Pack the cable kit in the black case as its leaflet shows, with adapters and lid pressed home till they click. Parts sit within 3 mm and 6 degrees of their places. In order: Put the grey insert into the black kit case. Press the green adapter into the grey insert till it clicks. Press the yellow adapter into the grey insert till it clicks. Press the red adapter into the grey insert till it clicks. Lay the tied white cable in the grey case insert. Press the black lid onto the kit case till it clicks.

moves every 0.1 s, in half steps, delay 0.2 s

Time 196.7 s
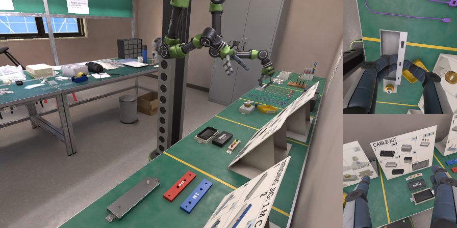C525 R589556512548565441422500437126t500425646i512574647m488574647e498548599 L684610630497600502581504441008t500514645i512489646m488489646e589552663

B499489500
B498482500
L494496494 B498476499
B497471499
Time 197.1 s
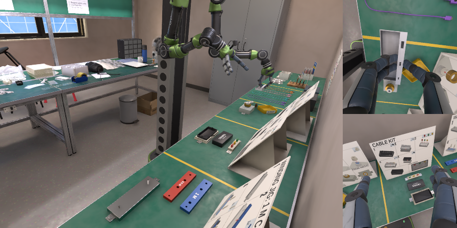C525 R587556510548564441422500437126t500425646i512574647m488574647e495548596 L682610628497600502581504441008t500514645i512489646m488489646e586552660

B496466499
B495460499
B495455499
B495451499
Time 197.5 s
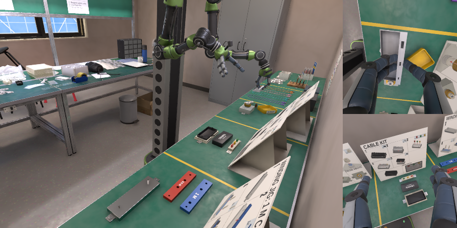C525 R577556499548565441422500437126t500425646i512574647m488574647e486548585 L672610616497600502580504441008t500514645i512489646m488489646e576552650

B495447499
B494442499
B493438499
B493436498
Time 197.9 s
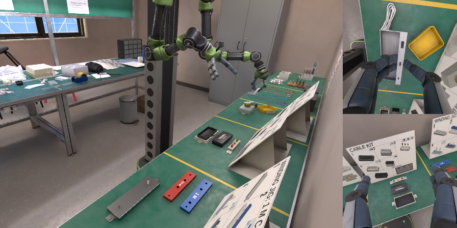C525 R561556482548565440422500438126t500425646i512574647m488574647e471548569 L657610599497600502580504441008t500514645i512489646m488489646e561552633

B493433498
B493431499
B492429499
B492428498
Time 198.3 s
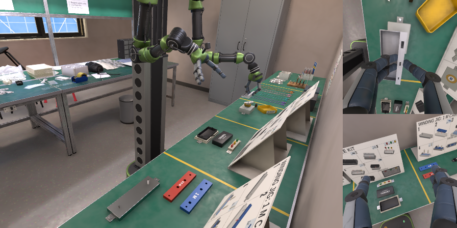C525 R541556461548565440422500438126t500425646i512574647m488574647e451548548 L637610577497600502580504440008t500514645i512489646m488489646e542552612

B492427498
B492427498
B492428498
B492429499
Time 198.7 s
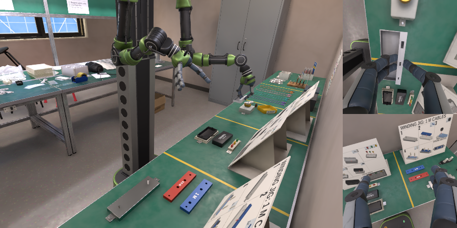C525 R519556438547565440421500438126t500425646i512574647m488574647e430548525 L616610554497600502580504440008t500514645i512489646m488489646e521552589

B493430499
B493431499
B493434498
B493437498
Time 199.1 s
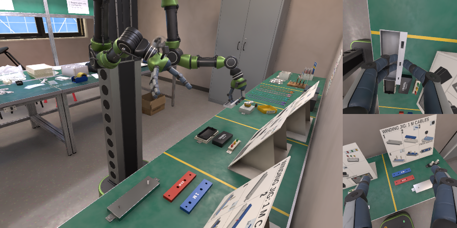C525 R498556415547565440421500439126t500425646i512574647m488574647e409548503 L596610531497600502580504439008t500514645i512489646m488489646e501552566

B493440498
B494444499
B494448499
B495452499
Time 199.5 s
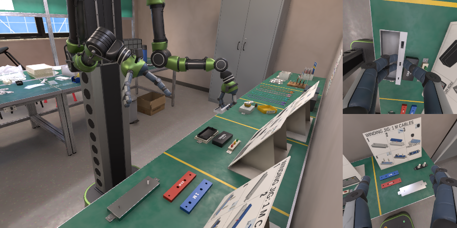C525 R480556396547565440421501439126t500425646i512574647m488574647e391548485 L578610511497600502579504439008t500514645i512489646m488489646e483552547

B495457499
B496462499
B497467499
B498473500
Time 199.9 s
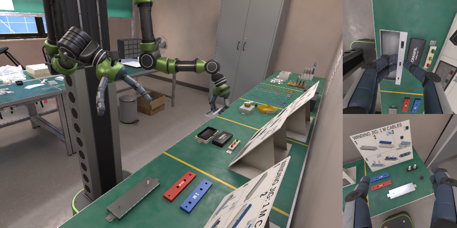C525 R466556382547565440421501439126t500425646i512574647m488574647e378548471 L565610497497600503579504439008t500514645i512489646m488489646e470552534

B498479500
B498485500
B499490500
L500500506
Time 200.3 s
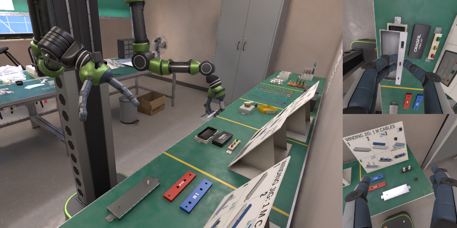C525 R460556375547565440420501439126t500425646i512574647m488574647e372548464 L558610490497600503579504439008t500514645i512489646m488489646e464552526

hold
hold
hold
hold
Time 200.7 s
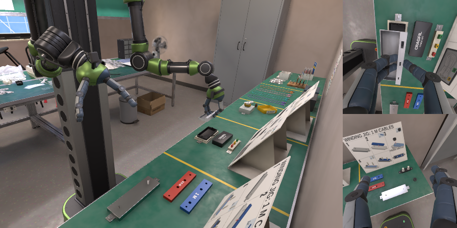C525 R459556375547565439420500439126t500425646i512574647m488574647e371548464 L558610490497600502579504439008t500514645i512489646m488489646e463552526

hold
L497502500
L497524503
L499554507
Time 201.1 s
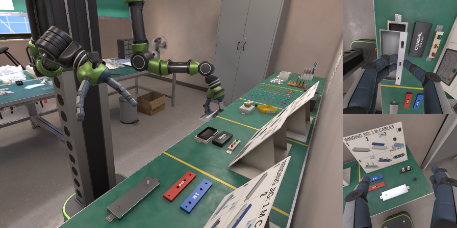C525 R459556375547565439420500439126t500425646i512574647m488574647e371548464 L558610490497600502579504439008t500514645i512489646m488489646e463552526

L499584510
L499602513
L498596511
L496576507
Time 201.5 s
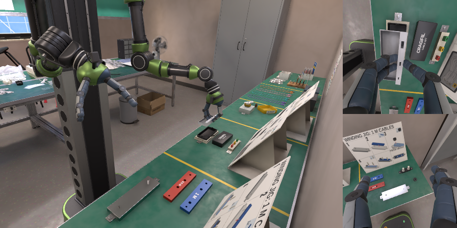C525 R459556375546565439420500439126t500425646i512574647m488574647e371548464 L558621491497600502579504439008t500514645i512489646m488489646e464552526

L497548503
L499526501
hold
hold
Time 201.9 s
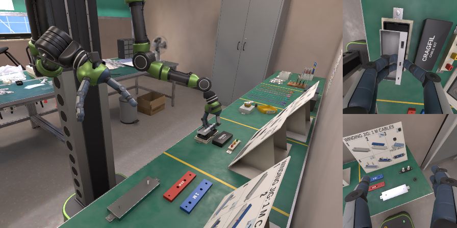C525 R459556375547565439420500439126t500425646i512574647m488574647e371548464 L558632492497600502579504439008t500514645i512489646m488489646e466552525

L499500501
hold
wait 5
L502498504496500499500
L504498507493498496500
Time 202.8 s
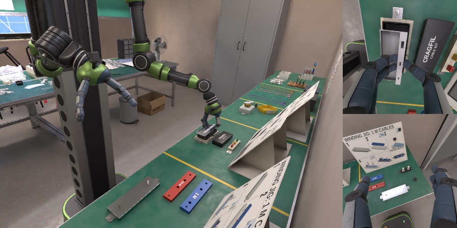C525 R459556375547565439420500439126t500425646i512574647m488574647e371548464 L558632492497600502579504439008t500514645i512489646m488489646e466552525

L506498511491498495500
L508498512490498493500
L506498511485498489500i500507497
L502500510483498486500
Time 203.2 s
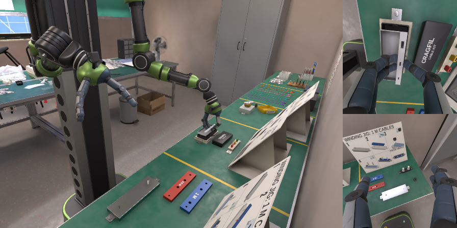C525 R459556375547565439420500439126t500425646i512574647m488574647e371548464 L559632493500600498580499439008t500514645i512489646m488489646e465552526

L499504507487498488500
L499506504491500492500
L499506504
L499506504499500499500
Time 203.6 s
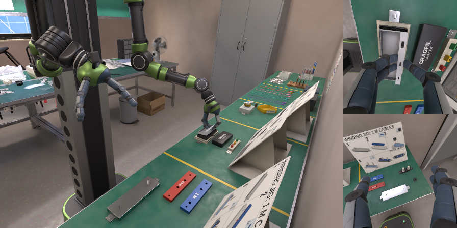C525 R459556375547565439420500439126t500425646i512574647m488574647e371548464 L560633494506599490580490441008t500514645i512489646m488489646e462552527

L497504509
L497502509
L499504507506500505500
L500504500513500509500
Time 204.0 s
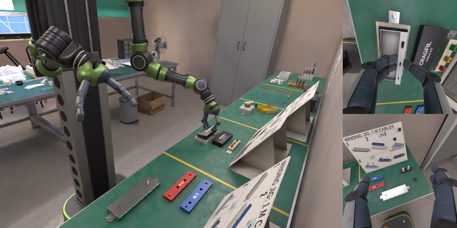C525 R459556375546565439420500439126t500425646i512574647m488574647e371548464 L560634495506599490580489441008t500514645i512489646m488489646e462552527

L503506497516500512500
L503508494515500511500
L501510496512500508500
L501510496507500507500
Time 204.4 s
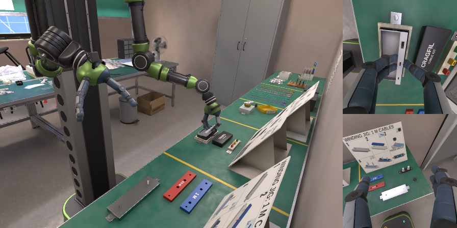C525 R459556375546565439420500439126t500425646i512574647m488574647e371548464 L560635495501600497580497440008t500514645i512489646m488489646e466552526

L500510497
L499508499503500503500
L499508499503502503500
L500504500506502503500
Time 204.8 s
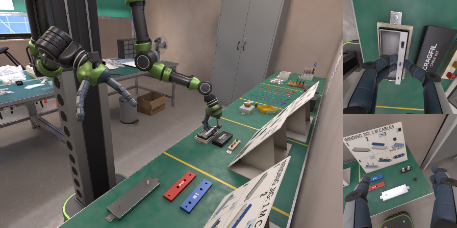C525 R459556375547565439420500439126t500425646i512574647m488574647e371548464 L560637494498600500580502440008t500514645i512489646m488489646e468552525

L500504500
hold
hold
hold
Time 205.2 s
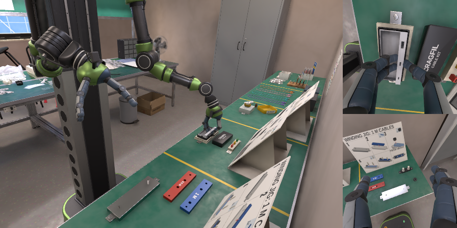C525 R459556375546565439420500439126t500425646i512574647m488574647e371548464 L560638494496600503579505439008t500514645i512489646m488489646e470551524

Lt500495498i500505498m500505498
Lt500498499i500502499m500502499
Lt500501500i500499500m500499500
Lt500502500i500498500m500498500
Lt500503500i500497500m500496500
Lt500503500i500497500
Li500496500m500496500
